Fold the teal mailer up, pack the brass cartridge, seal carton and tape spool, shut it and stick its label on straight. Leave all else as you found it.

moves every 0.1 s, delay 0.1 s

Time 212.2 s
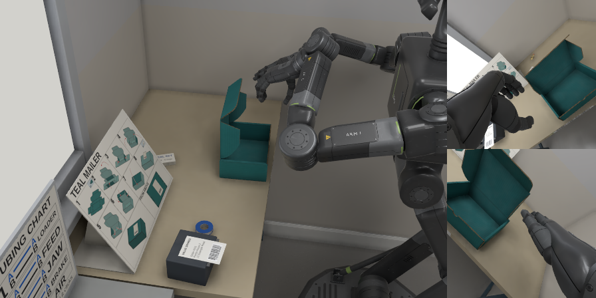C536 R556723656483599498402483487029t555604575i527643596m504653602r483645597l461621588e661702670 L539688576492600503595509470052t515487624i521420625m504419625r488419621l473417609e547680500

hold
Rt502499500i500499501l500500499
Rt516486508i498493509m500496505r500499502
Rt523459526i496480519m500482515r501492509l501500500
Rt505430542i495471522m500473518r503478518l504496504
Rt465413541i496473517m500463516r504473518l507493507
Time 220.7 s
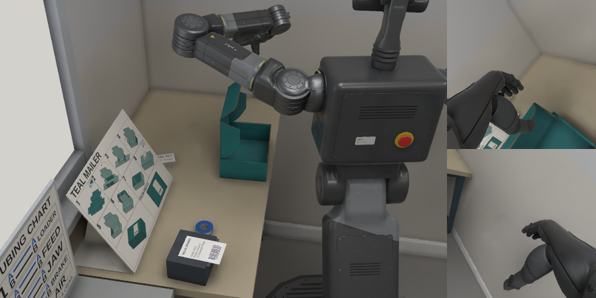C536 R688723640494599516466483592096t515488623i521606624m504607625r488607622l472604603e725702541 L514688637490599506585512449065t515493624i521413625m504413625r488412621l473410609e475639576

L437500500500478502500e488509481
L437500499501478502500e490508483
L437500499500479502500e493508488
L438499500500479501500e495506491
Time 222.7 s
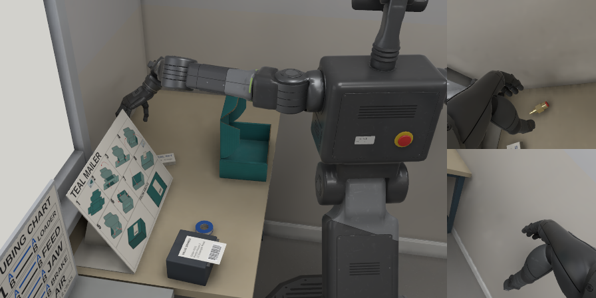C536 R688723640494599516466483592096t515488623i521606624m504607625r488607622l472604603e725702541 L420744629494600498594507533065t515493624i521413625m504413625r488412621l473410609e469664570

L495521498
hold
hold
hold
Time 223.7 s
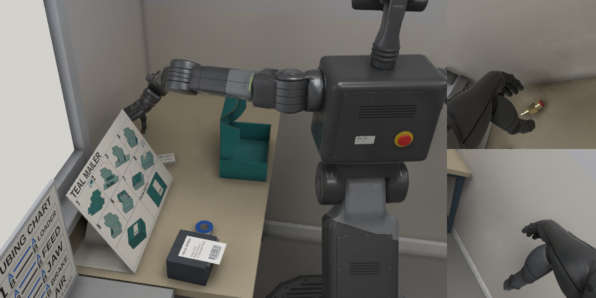C536 R688723640494599516466483592096t515488623i521606624m504607625r488607622l472604603e725702541 L418754628493600498594507533065t515493624i521413625m504413625r488412621l473410609e472670573

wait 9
L499509498500502500500t500496500i500504500m500503500r500504500l500503500
L497518497500504500500t500494500i500506500m500505500r500506500l500505500
L497521497l500505500
L499518499500502500500t500496500i500505500m500505500r500505500l500505500
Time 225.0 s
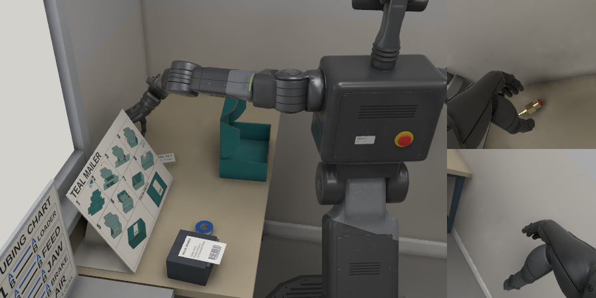C536 R688723640494599516466483592096t515488623i521606624m504607625r488607622l472604603e725702541 L417758628493600498595507530059t515490624i521416625m504416625r488416621l473414609e472672574

L500516500t500496500i500505500m500505500r500505500l500505500
L501514500t500496500i500505500m500505500r500505500l500505500
L501508499t500496500i500505500m500504500r500505500l500505500
Lt500496500i500505500m500504500r500504500l500505500
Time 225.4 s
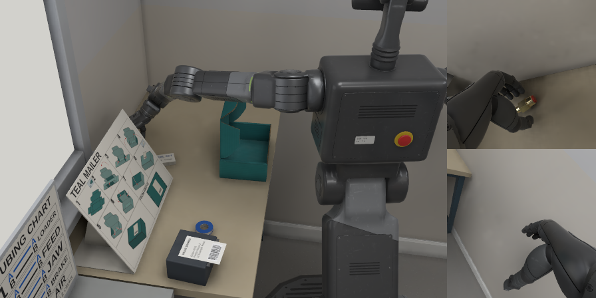C536 R688723640494599516466483592096t515488623i521606624m504607625r488607622l472604603e725702541 L417766627494600498596507528048t515485624i521423625m504422625r488422621l473420609e475677576

L500499500t500496500i500505500m500504500r500504500l500505500
Lt500496500i500505500m500504500r500504500l499505500
Lt500496500i500504500m500504500r500504500l499505500
Lt500495500i500504500m500504500r500504500l500505500
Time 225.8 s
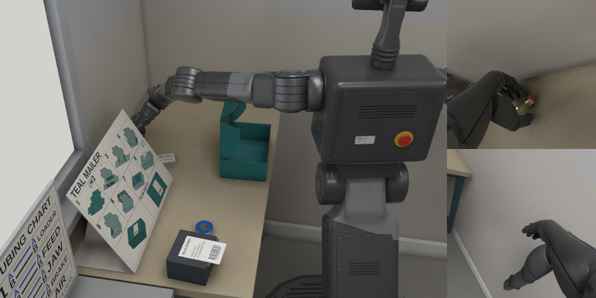C536 R688723640494599516466483592096t515488623i521606624m504607625r488607622l472604603e725702541 L417767627493600498596507529037t515480624i521429625m504427625r488427621l473427609e475678576

Lt500495500i500504500m500504500r500504500l500505500
Lt500495500i500504500m500504500r500504500l500505500
Lt500495500i500505500m500504500r500504500l500505500
Lt500495500i500505500m500504500r500504500l500505500
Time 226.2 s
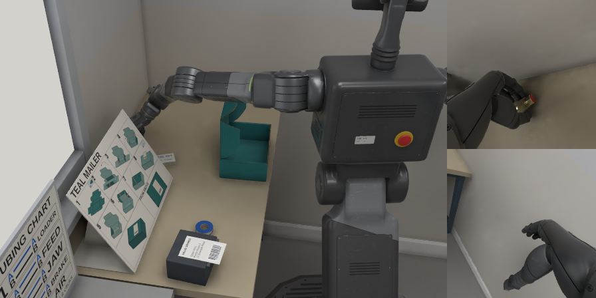C536 R688723640494599516466483592096t515488623i521606624m504607625r488607622l472604603e725702541 L417767627493600498596507528027t515475625i521434625m504432625r488432621l472433609e475678576

Lt500499500i501500500m500504500r500504500l500505500
Lm500504500r500504500l500505500
Lt501489497i500506498m500501499r500505500l500501500
Lt502479494i499512497m500503498
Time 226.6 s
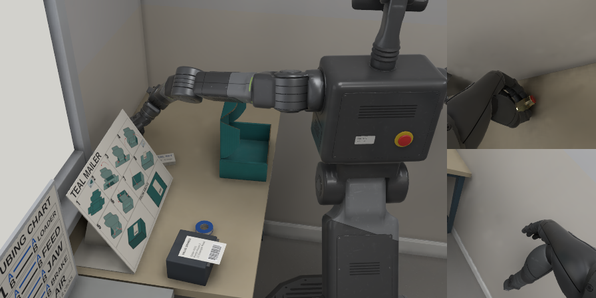C536 R688723640494599516466483592096t515488623i521606624m504607625r488607622l472604603e725702541 L417767627493600498596507529023t515474625i521435626m504436625r488438621l472440609e475678576

Lt503472490i499515495m500505497
Lt502475491m500507497
Lt502478492i499517494m500508497r500504499
hold
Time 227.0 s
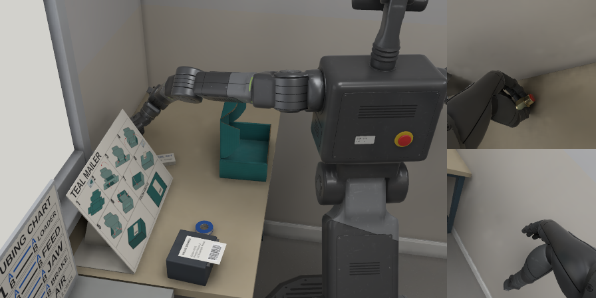C536 R688723640494599516466483592096t515488623i521606624m504607625r488607622l472604603e725702541 L417767627493600498596507528017t515468623i521435626m504435625r488440622l472439609e475678576

hold
hold
hold
hold
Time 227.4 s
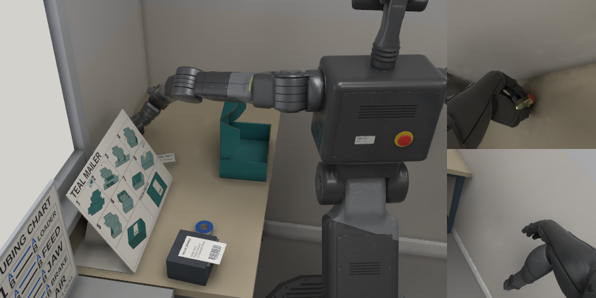C536 R688723640494599516466483592096t515488623i521606624m504607625r488607622l472604603e725702541 L417767627493600498596507529017t516468624i520436626m504436625r488442621l472439609e475678576

hold
hold
hold
Lt501478492
hold
hold
hold
hold
Lt500479492r500503499
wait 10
Lt499479493
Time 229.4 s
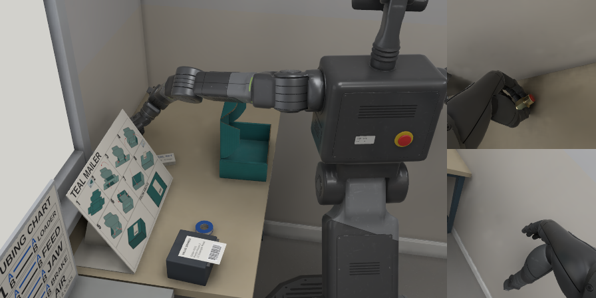C536 R688723640494599516466483592096t515488623i521606624m504607625r488607622l472604603e725702541 L417767627493600498596507528017t515469624i520436626m504436625r487442621l472439609e475678576

hold
hold
hold
hold
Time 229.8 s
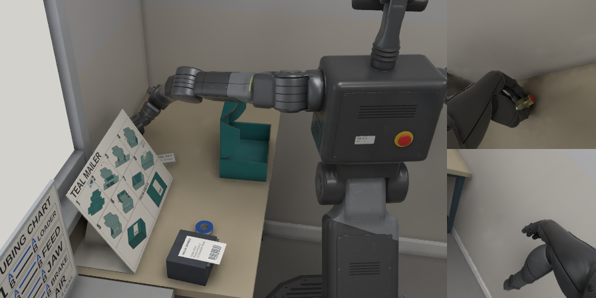C536 R688723640494599516466483592096t515488623i521606624m504607625r488607622l472604603e725702541 L417767627493600498596507528018t514469624i520437625m504436625r487442621l472439609e475678576

hold
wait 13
L501488500m501506498r501504498
L502475500
L504465500e488475488
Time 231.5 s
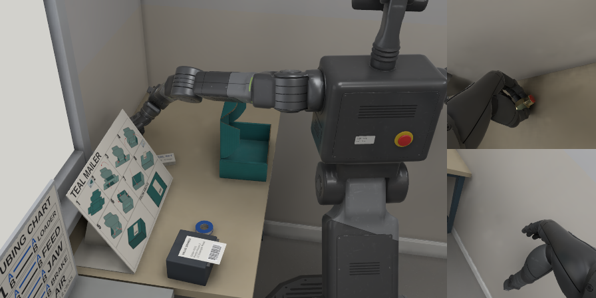C536 R688723640494599516466483592096t515488623i521606624m504607625r488607622l472604603e725702541 L417765627493600498596507528018t514469624i520437625m504436625r487442621l472439609e474676576

L507459501
L510453502
L511448503
L513445504
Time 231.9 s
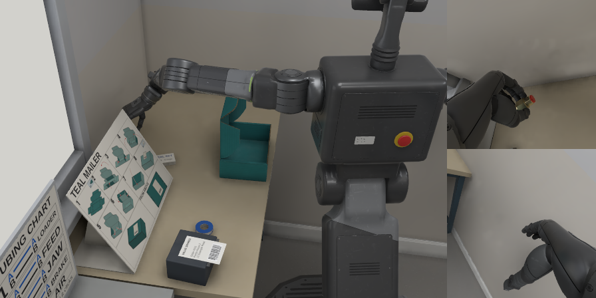C536 R688723640494599516466483592096t515488623i521606624m504607625r488607622l472604603e725702541 L419748628493600498596507529018t514469624i520437625m505436625r488442621l472439609e469666569

L514443504499500501500
L515442504499500502500e497482490
L516441505499500503500e499480493
L517441505499500503500t501478493i500515495r500503499
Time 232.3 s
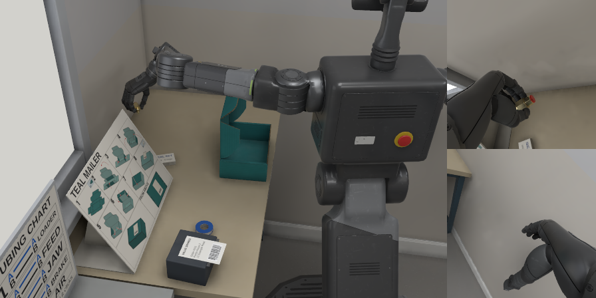C536 R688723640494599516466483592096t515488623i521606624m504607625r488607622l472604603e725702541 L425724630491600498595509528018t514469624i520437625m505436625r488442621l472439609e466658562

L518441505499500502500
L520441505499501502500
L526445504499503502500
L537454502499506502500
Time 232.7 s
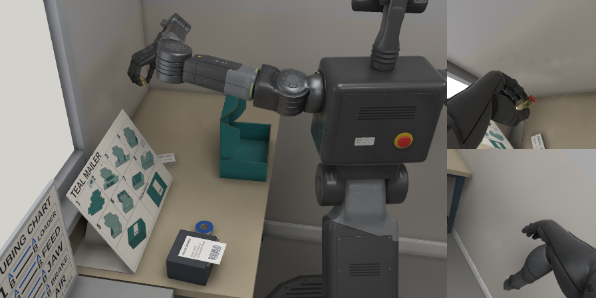C536 R688723640494599516466483592096t515488623i521606624m504607625r488607622l472604603e725702541 L432699632488599497595513528018t514470624i521437625m505436625r487442621l472439609e466651561

L548465500499510501500
L555479497499513500500e499494495
L560491495500515499500e499495495
L561499495500516499500e500496498
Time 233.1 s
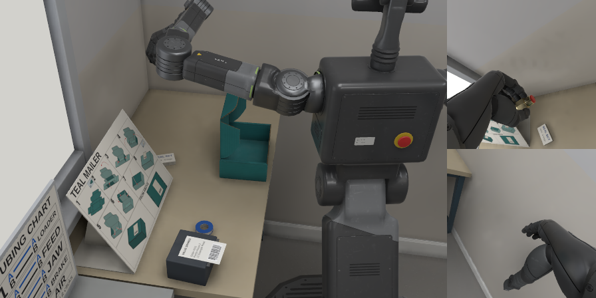C536 R688723640494599516466483592096t515488623i521606624m504607625r488607622l472604603e725702541 L451684632485599498598515514018t514470624i521437625m505436625r487442621l472439609e466648559

L561502495499516498500t502478492e502496504
L563503495499516498500e503493507
L563504495499517498500e506491512
L563503495499517498500e509484515
